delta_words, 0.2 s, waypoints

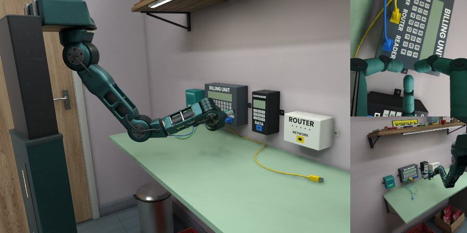R 201 270 1218, 46 -1 89, 19 -98 -11, 22, tips 0 -19 137, 17 10 136, -16 9 136. Base. Camera 420, -1 22 98, 100 6 0

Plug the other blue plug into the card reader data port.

R left 38 up 11 away 13 tipnear 4 ccw 14 tipright 11 close 1t500499500i500501500m500500500 B500500500
